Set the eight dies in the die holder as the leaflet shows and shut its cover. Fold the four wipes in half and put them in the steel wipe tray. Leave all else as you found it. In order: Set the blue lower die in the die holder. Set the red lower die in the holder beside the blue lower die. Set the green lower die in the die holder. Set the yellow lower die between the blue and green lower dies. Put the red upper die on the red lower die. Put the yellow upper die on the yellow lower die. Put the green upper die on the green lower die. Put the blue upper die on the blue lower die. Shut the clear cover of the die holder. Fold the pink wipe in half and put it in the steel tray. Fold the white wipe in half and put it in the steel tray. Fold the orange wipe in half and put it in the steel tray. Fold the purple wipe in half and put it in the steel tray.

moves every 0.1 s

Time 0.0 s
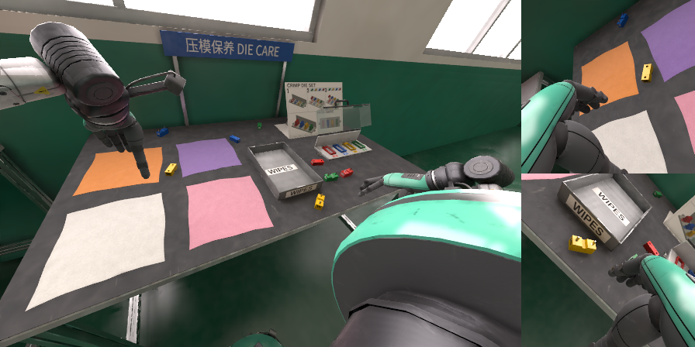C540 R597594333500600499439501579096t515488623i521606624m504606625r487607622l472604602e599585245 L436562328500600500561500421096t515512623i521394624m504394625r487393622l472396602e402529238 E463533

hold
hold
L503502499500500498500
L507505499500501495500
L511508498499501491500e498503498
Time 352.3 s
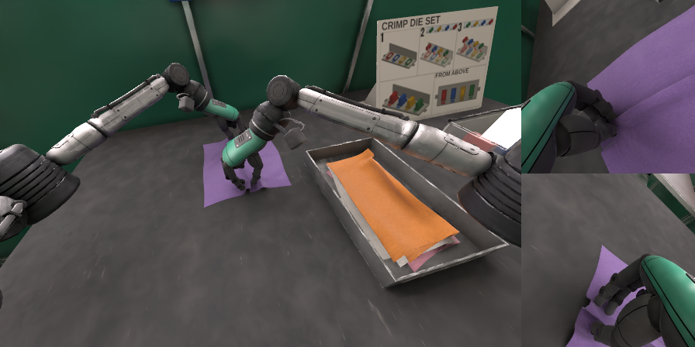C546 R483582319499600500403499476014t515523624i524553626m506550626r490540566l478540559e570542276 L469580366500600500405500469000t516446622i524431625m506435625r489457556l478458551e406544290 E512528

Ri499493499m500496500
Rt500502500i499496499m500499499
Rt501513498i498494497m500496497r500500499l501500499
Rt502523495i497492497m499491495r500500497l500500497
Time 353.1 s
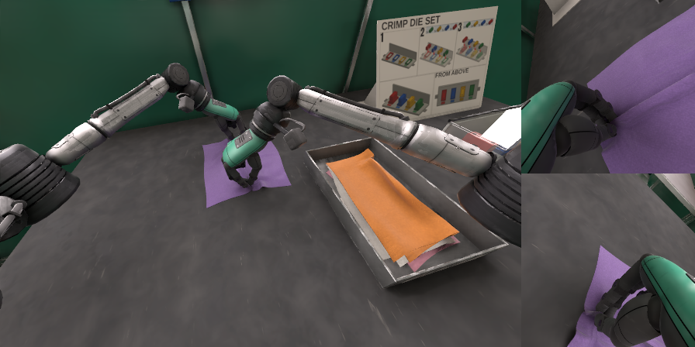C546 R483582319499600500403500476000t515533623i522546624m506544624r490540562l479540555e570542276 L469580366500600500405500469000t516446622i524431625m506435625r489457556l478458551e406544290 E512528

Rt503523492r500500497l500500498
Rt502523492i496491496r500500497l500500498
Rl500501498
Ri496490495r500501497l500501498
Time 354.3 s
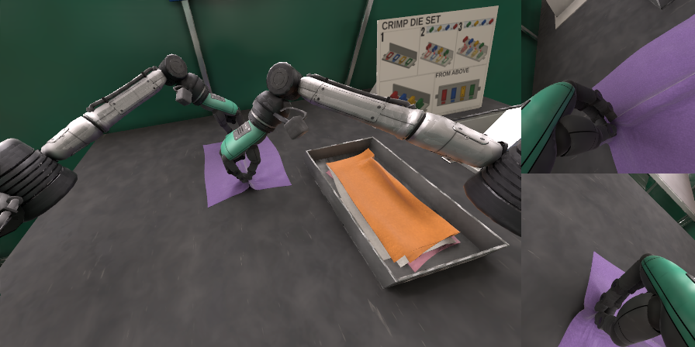C546 R483577319499600500403500476000t515535623i520546624m506544624r490543556l478542551e570538276 L469576366499600500405499469000t516446622i524431625m506435625r489457556l478458551e406542290 E512528

R500490499i498489494 L500489500
R500491499 L500491499
R500492500 L500493500
R500495500i496490495 L501496500
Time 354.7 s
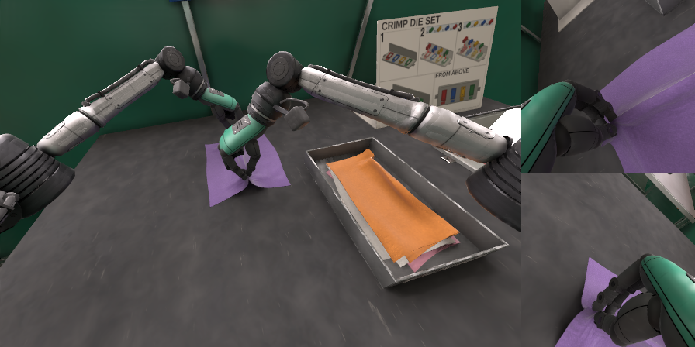C546 R483574319499600500403500476000t516535623i524545624m507544624r490543556l478542551e570537276 L469573366499600500405499469000t516446622i524431625m506435625r489457556l478458551e406540290 E512528

hold
R500499499i495491496
hold
hold
hold
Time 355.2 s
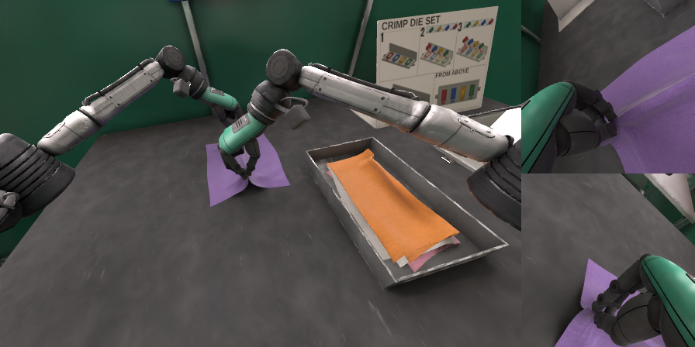C546 R483573319499600500403500476000t516535624i525544624m507544624r490543556l478542551e570537276 L470573366499600500405499469000t516446622i524432624m506435625r489457556l478458551e407540290 E512528

R500500500
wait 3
R500494499 L500494499
R500488499 L500488499
R500482499 L500481500
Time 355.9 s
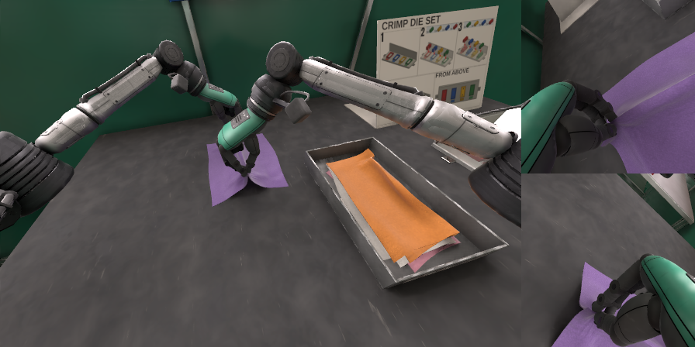C546 R483570319499600500403499476000t516535624i525544624m507544624r490543556l478542551e570536276 L469570366499600500405499469000t516446622i524432624m506435625r489457556l478458551e407539290 E512528

R501479499 L500477500
R501476500 L500475500
R501476500 L500476499
R500476499 L500476499
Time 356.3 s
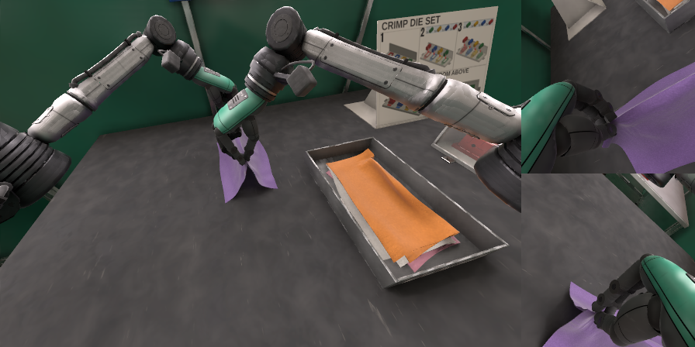C546 R483561319499600500403500477000t516535624i525544624m507544624r490543556l478542551e569532276 L469560366499600500405499469000t517446622i524432624m506435625r489457556l478458551e408536291 E512528

R501476499e498486500 L501477499
R502478497 L501477498
R503480495 L502479495
R504481491 L503480491
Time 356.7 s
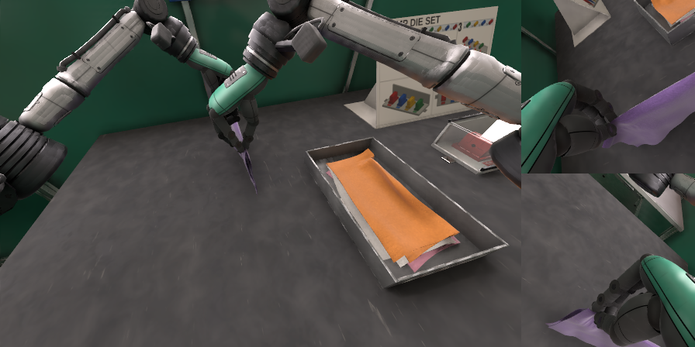C546 R484552318499600500403500476000t516535624i525544624m507544624r490543556l478542551e568527276 L470551364500600500405499470000t517446622i524432624m506435625r489457556l478458551e409532292 E512528

R505481488 L505481488500501500500
R506483485 L506482486e495492497
R507486483 L507485484500501500500
R509490483 L508489483500501500500
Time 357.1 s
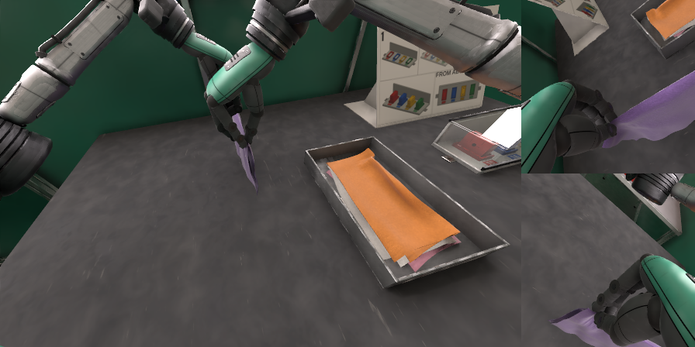C547 R487545312499600501403500477000t516535624i525544624m507544624r490543556l478542551e573524275 L473543358499600500404499471000t517446622i524432624m506435625r489457556l478458551e407529291 E512528

R511493482e518496493 L510493481500501500500
R512497480 L512496480500501500500
R512499479 L512498480
R512500480 L513499480
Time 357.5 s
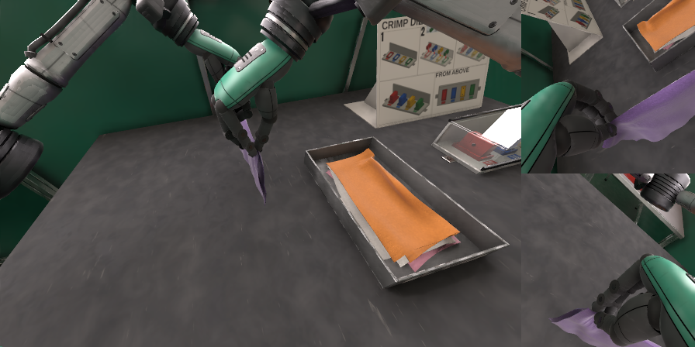C547 R492544303499600501403499477000t516535624i525544624m507544624r490543556l478542551e580524272 L478542350499600500404499472000t517446622i524432624m506435625r489457556l478458551e405529290 E512528

R513500480 L512500480500501500500
R513499480 L512500480
R513499480 L513499480
R513499480 L513499480499501499500
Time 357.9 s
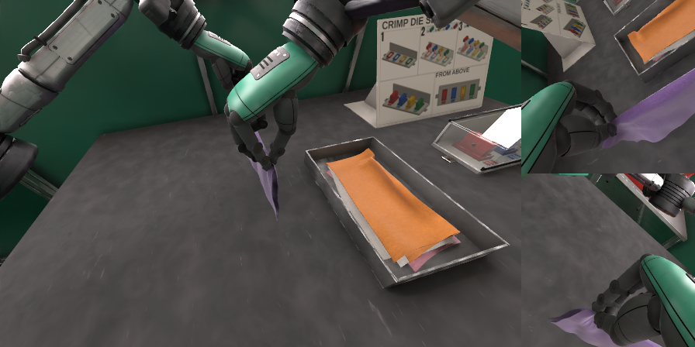C547 R497544295499600501403499477000t516535624i525544624m507544624r490543556l478542551e588525268 L483542341499600501404499473000t517446622i524432624m506435625r489457556l478458551e403530288 E512528

R512500479 L512499480
R512500480e516499489 L512499480500501500500
R512499480 L512499480
R512499480 L512499480500501500500
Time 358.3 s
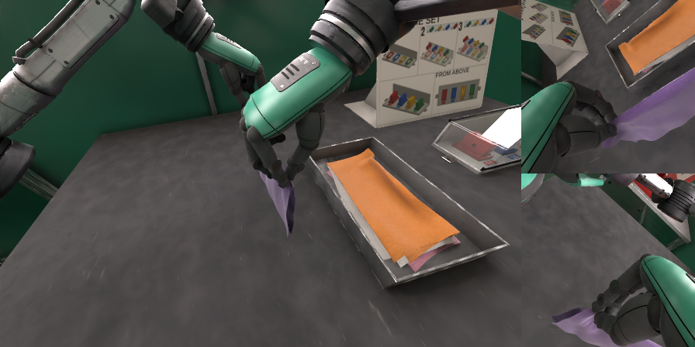C547 R502543287499600500403499477000t516535624i525544624m507544624r490543556l478542551e595526264 L488542333499600501403500474000t517446622i524432624m506435625r489457556l478458551e402531288 E512528

R512500480 L512499480e499497499
R513500480 L513500480e499496499
R513499480 L513499480500501500500
R512499480 L513499480
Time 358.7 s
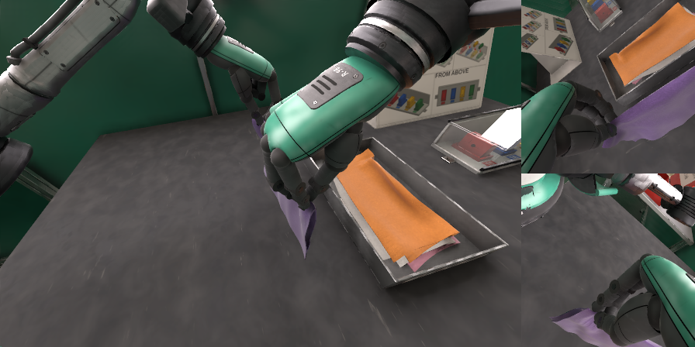C546 R508544278499600500403499477000t516535624i525544624m507544624r490543556l478542551e601527258 L494542325499600501403500475000t517446622i524432624m506435625r489457556l478458551e402530288 E512528

R512500481 L512499481
R510500484 L509500484
R507500488 L507500488499501499500
R504500493 L504499493
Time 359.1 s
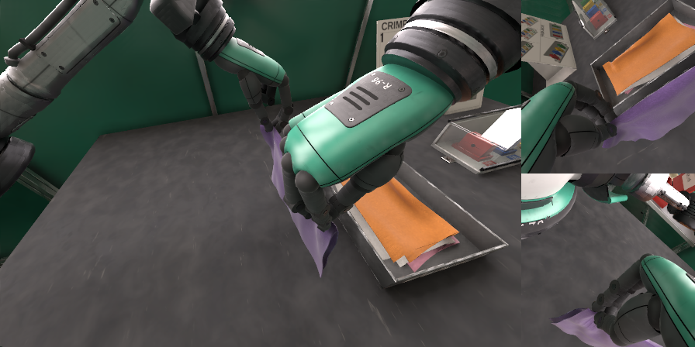C546 R511544273499600500403499477000t516535624i525544624m507544624r490543556l478542551e606528254 L497542319500600500403500476000t517446622i524432624m506435625r489457556l478458551e403529288 E512528

hold
R500499500
hold
hold
hold
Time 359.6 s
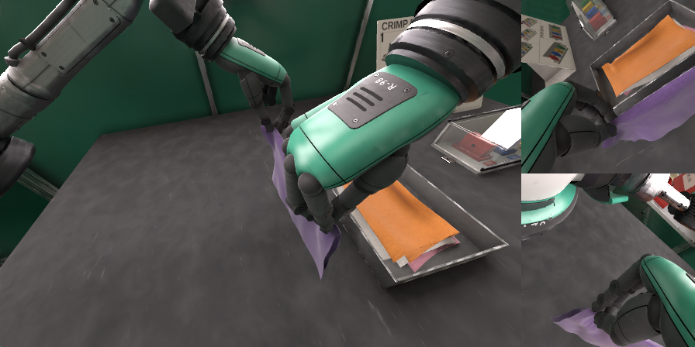C546 R512544272499600500403499477000t516535624i525544624m507544624r490543556l478542551e606528253 L498542319500600500403500476000t517446622i524432624m506435625r489457556l478458551e403530288 E512528

R504500501 L504500501
R510501502 L509501502
R516501503 L515501503
R519501504 L518502504
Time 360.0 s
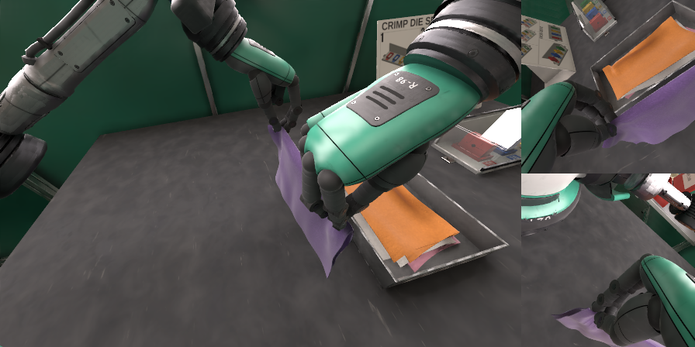C546 R515544273499600500403499477000t516535624i525544624m507544624r490543556l478542551e608529251 L501542319500600500403500476000t517446622i524432624m506435625r489457556l478458551e406529290 E512528

R520502505 L520502505
R520502505e509501487 L520502505501500500500
R520502504 L520502504
R520502504 L520502504
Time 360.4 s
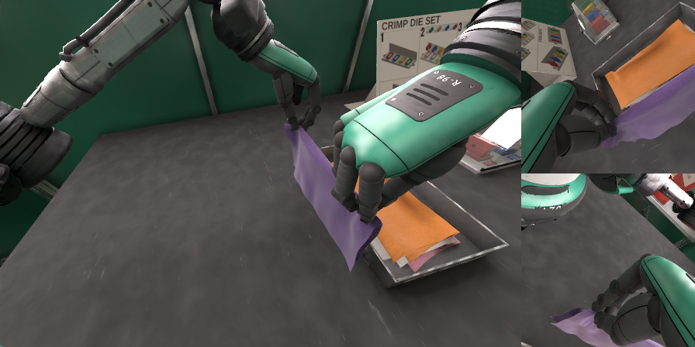C546 R525545275499600500403499477000t516535624i525544624m507544624r490543556l478542551e612530245 L511544322500600500403500476000t517446622i524432624m506435625r489457556l478458551e413529294 E512528

R520504504 L519503504
R519505505 L519504504
R519506505 L519506504500500501500e516496505
R519507504500500499500 L519507505
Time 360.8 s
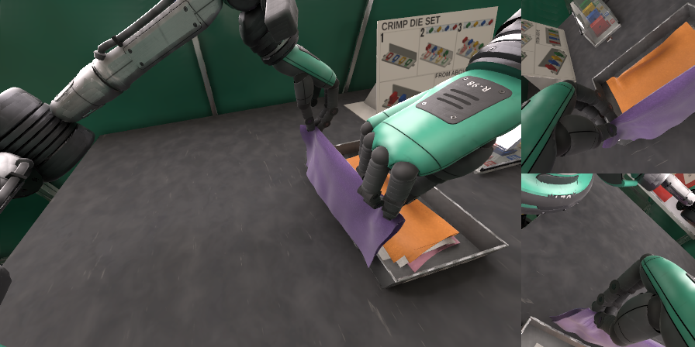C546 R532547277499600500403499476000t516535624i525544624m507544624r490543556l478542551e616532240 L518546323499600500403499476000t517446622i524432624m506435625r489457556l478458551e420529296 E512528

R519508504 L518507504500500501500
R518508504 L518509504
R518508505 L518508504
R518509504 L519508504500500501500
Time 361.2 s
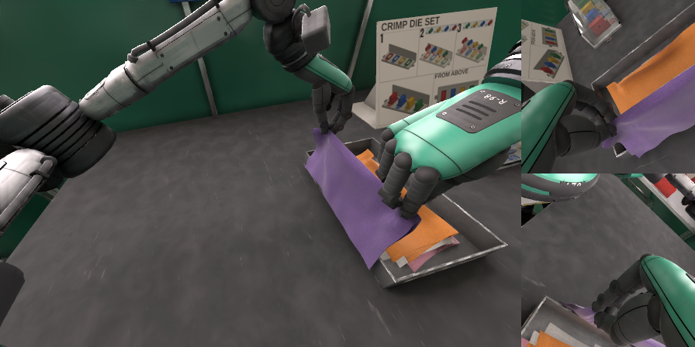C546 R541551279499600500403499476000t516535624i525544624m507544624r490543556l478542551e618534235 L526550326498600499403498476000t517446622i524432624m506435625r489457556l478458551e427529298 E512528

R518509504 L519509504
R519509504 L519509504500500501500
R518509504 L518509504500500501500
R517510504 L517509504500500502500
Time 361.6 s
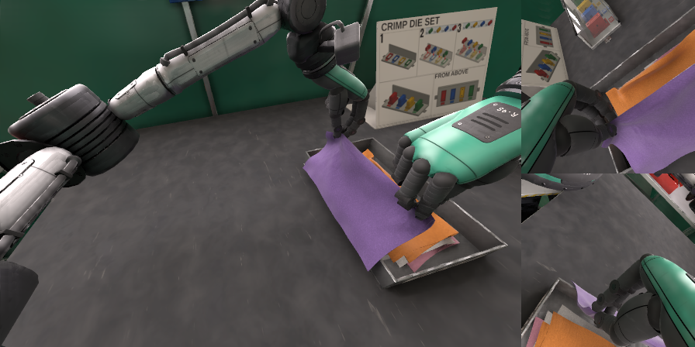C546 R549555281499600500403499476000t516535624i525544624m507544624r490543556l478542551e620536230 L534554328495600499403495477000t517446622i524432624m506435625r489457556l478458551e436529300 E512528

R517510504 L517510504500499502500
R517510504 L518510504500499502500
R517510504 L518511504500500502500
R517511504 L517511504500500502500
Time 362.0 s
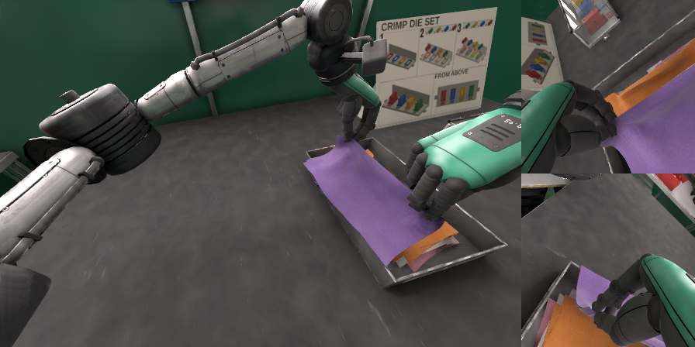C546 R556560283499600500403499476000t516535624i525544624m507544624r490543556l478542551e621537227 L542558330492600498403492476000t517446622i524432624m506435625r489457556l478458551e444530300 E512528

R516512504 L517512504500500502500
R515512503501500499500e503498492 L517511503e518499499
R515512503 L516512503500500501500
R516512503500500499500 L516512504500500502500
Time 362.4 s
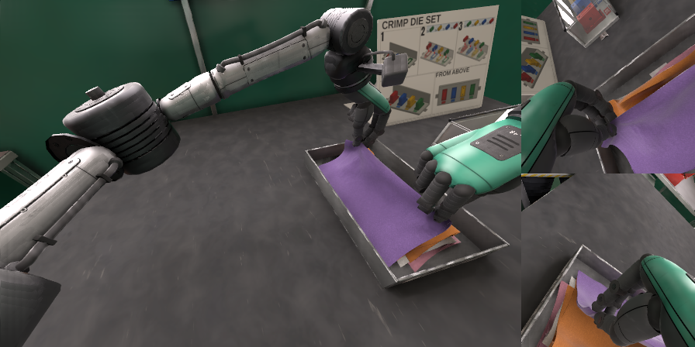C547 R562565284500600501403500476000t516535624i525544624m507544624r490543556l478542551e622537223 L548563331489599498404489476000t517446622i524432624m506435625r489457556l478458551e452529299 E512528

R516513504500500498500 L516512504
R515513504501500497500 L516513503500500501500
R514513503501500497500 L515514503
R513512503501500497500 L514513503
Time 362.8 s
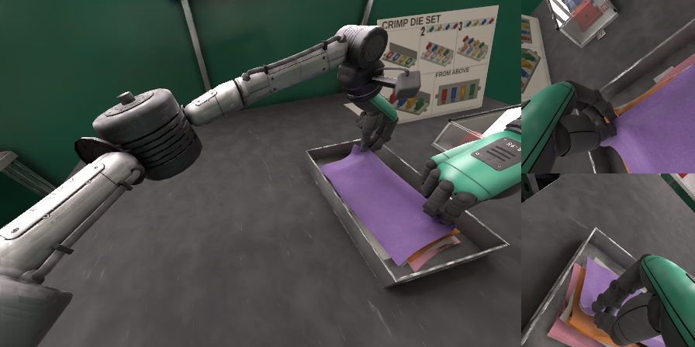C547 R569571286504600501403504476000t516535624i525544624m507544624r490543556l478542551e623537221 L555569333488599497404487476000t517446622i524432624m506435625r489457556l478458551e461531298 E512528

R511510502501500497500 L511511503
R508508502 L508507502
R504504501500500499500 L504503500
L501501500
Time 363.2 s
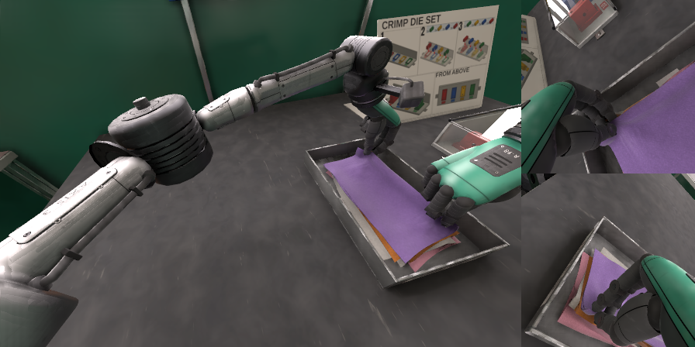C547 R572573287506600502403506476000t516535623i525544624m507544624r490543556l478542551e623538220 L558572333488599497404488476000t517446622i524432624m506435625r489457556l478458551e465533297 E512528

L500500500
hold
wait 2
R500500500500500499500t502520492i496494497m498494495 L500499500500500498500t500489495i499507499m500511496r500500501
R501500500501500498500t500510497i498503500m500504499r500498504l500500502 L501500500501500496500t499503500i499506500m500507498r501502503l501502503
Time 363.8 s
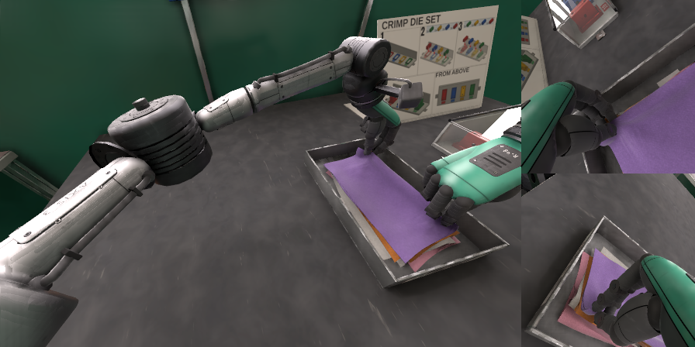C547 R572574287507600502403507476000t516535623i524545624m507544624r490543556l478542551e623538221 L558572334490599498403489476000t517446622i524432625m506435625r489457556l478458551e464533297 E512528

R502500500501500497500t499499500i500515502m500515501r501496506l501497505 L502500501501500494500t499519502i500505500m500502499r501503508l501502506
R503499500501500496500t499494501i500516501m500517501r500498505l501497508 L503500500502500493500t498523502i500503501m500500499r500502505l501502507
R502500500501500496500t499491502i500516500m500519502r500500503l501498506 L503500501502500493500t498523501m500498501l500501505
R502500500501500497500t499494501i499509500m499510501r500500502 L503501500502500493500t499512500m500498501r500500502l500501503
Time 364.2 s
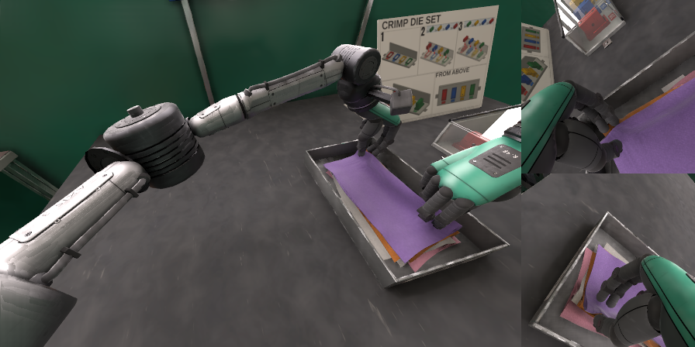C547 R573574287512599504404512476018t515530624i524563625m507564625r490540562l479539558e623538221 L560572334499600500403499476019t515470624i524435626m506436625r490459562l479460558e460535298 E512528

R502500500500500497500i500504500m499504500r500500502 L502501500501500494500t500504500
R502500500500500497500m499499500r500500502l500500501 L502500500501500495500r500500502
Rr500500502 Lr500500502
Rr500500502 Lr500500502
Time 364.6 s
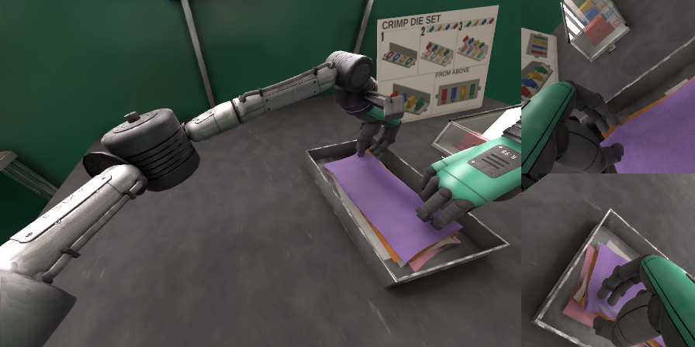C547 R574574287515599504404515476020t515529624i524565625m506564625r490540565l478539560e623538221 L561572334505600502403505476021t515471624i524436626m506436625r490460565l479461559e458538298 E512528

hold
Rr500500501
R500498500t500497500i500503500m500504500 L500498500t500502500i500498500m500498500
R500493500500500501500t500491500i500509500m500509500 L499488499t500508500i500492500m500492500
R501487499t500486500i500514500m500514500 L498476498500500501500t500513500i500487500m500487500e501485500
R501480499500500501500t501483500i500517500m500517500 L494466495500500502500t500517500i500483500m500483500e496479500
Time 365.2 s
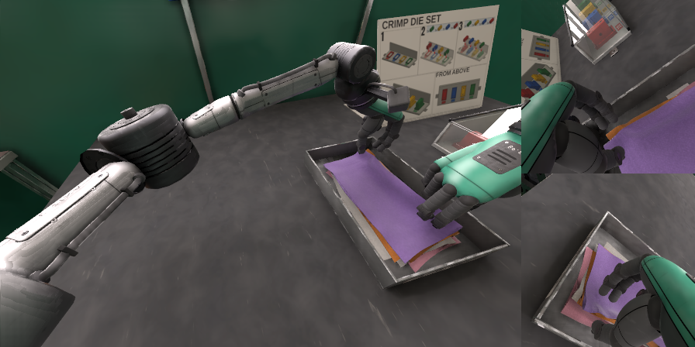C547 R574571287514599504404514476036t514522624i524573625m506572625r490540566l478539560e622537221 L561567334504600501403505476034t515478625i524429626m506429625r490460566l479461559e458535298 E512528

R502477498500500502500t501482500i500518500m500518500 L489462490499499502500t500518500i500482500m500482500
R503476497499501502500t500486500 L480464485499499502500t500515500i500486500m500486500
R505476497499501502500 L474467481499499502500t500509500i500492499
R506477495499502502500 L470470479499498502500
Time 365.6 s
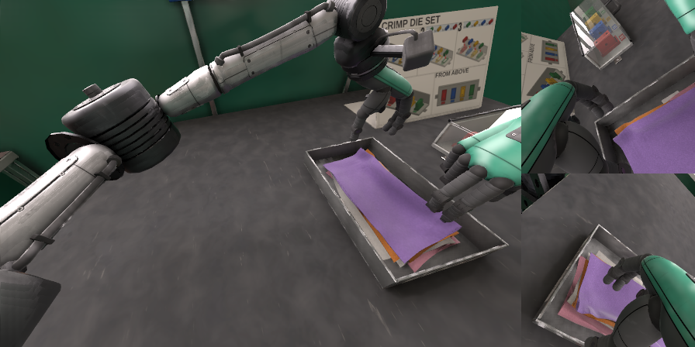C546 R575561286511599503403512477071t515504624i524590625m506590625r490540566l478539560e622535222 L553553328502600501403502475071t515496625i524410626m506410626r490460566l479461559e451528299 E512528

R509478494500503503500t500499500 L469474477499498502500
R510478492500503503500 L467480476499498502500e468489500
R511479492499503503500 L464486474500497501500
R512480492499504502500 L462491473500497501500
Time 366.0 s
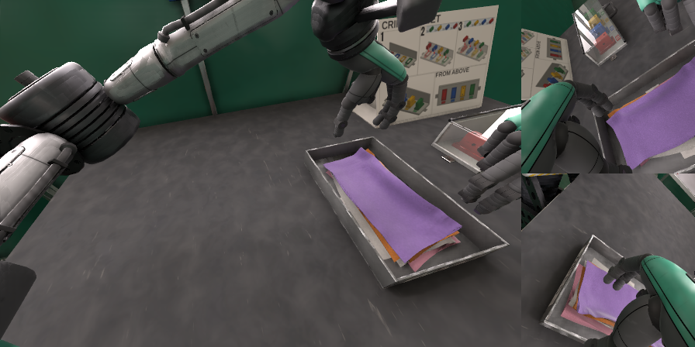C547 R579552283507600502402507481073t515503624i524590625m506590625r490540566l478539560e623533219 L539544318500600501404501471073t515497625i524409625m506410626r490460566l479461559e437524299 E512528

R513481491499504502500 L461493473499497501500
R513483489499505502500 L461493473499497500500
R515485488499506502500 L461493473499497500500
R516486487500508502500 L461494472499498501500
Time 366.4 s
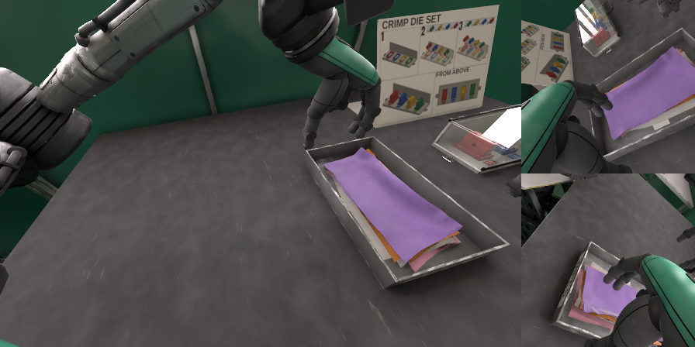C547 R585545279504600501401504489073t515503624i524590625m506590625r490540566l478539560e624532213 L523541307501600501406501467073t515497625i524409625m506410626r490460566l479461559e421524296 E512528

R517488486500508502500 L462494472499498501500e465497486
R517489485500508501500 L462494473499497501500e466496484
R517489486500508501500 L461493473499497501500e465498482
R518489486500508502500 L461494473499497501500e465500480
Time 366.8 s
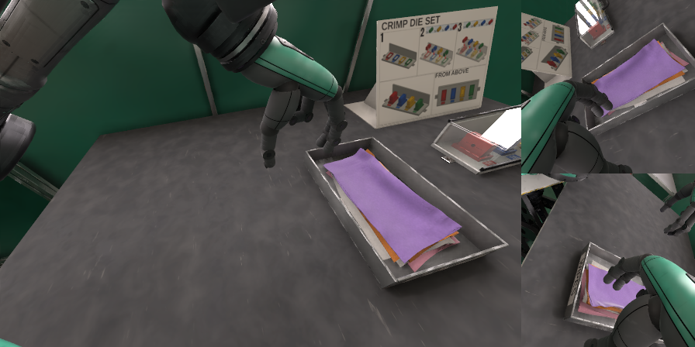C546 R592540274502600501400502501073t515503624i524590625m506590625r490540566l478539560e624530205 L507539295500600501407501463073t515497625i524409625m506410626r490460566l479461559e406523290 E512528

R517489486499508502500 L463493474499497500500
R514492488499506501500 L470494478
R510494492500505500500 L478496483499499501500
R505497497 L488498491
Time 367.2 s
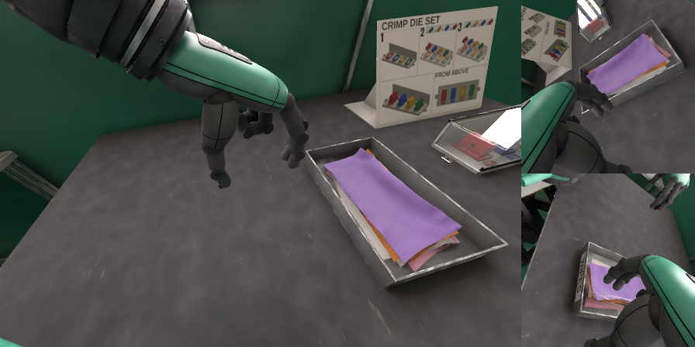C546 R598537269500600500401500510073t515503624i524590625m506590625r490540566l478539560e624529199 L494536286501600501408501460073t515497625i524409625m506410626r490460566l479461559e395524282 E512528

R502499499
hold
hold
hold
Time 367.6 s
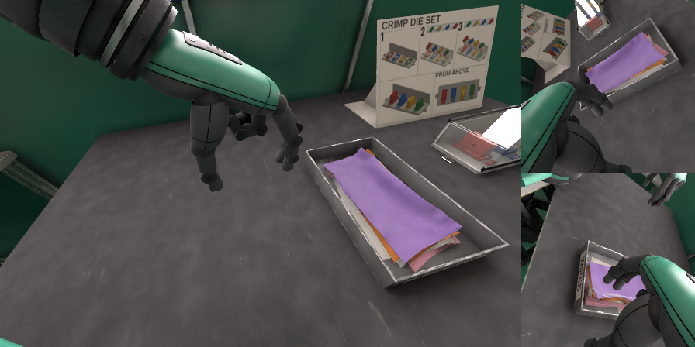C547 R599536268500600500401500511073t515503624i524590625m506590625r490540566l478539560e624529198 L493536285500600500408500460073t515497625i524409625m506410626r490460566l479461559e394523281 E512528

hold
hold
hold
hold
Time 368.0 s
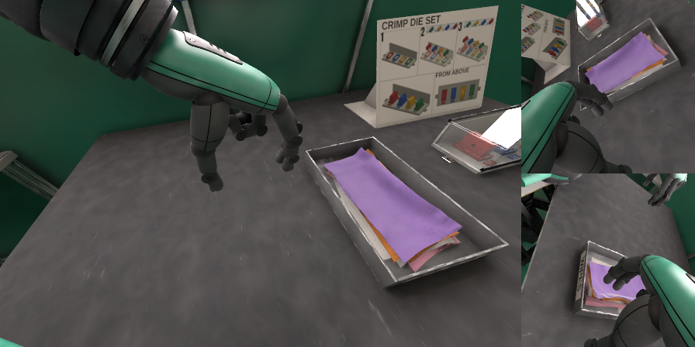C547 R599536268500600500401500511073t515503624i524590625m506590625r490540566l478539560e624529198 L493536285500600500408500460073t515497625i524409625m506410626r490460566l479461559e394523281 E512528

hold
hold
hold
hold
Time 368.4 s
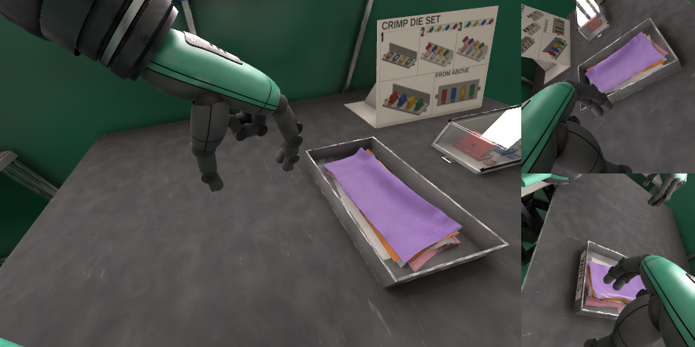C546 R599536268500600500401500511073t515503624i524590625m506590625r490540566l478539560e624529198 L493536285500600500408500460073t515497625i524409625m506410626r490460566l479461559e394523281 E512528

done
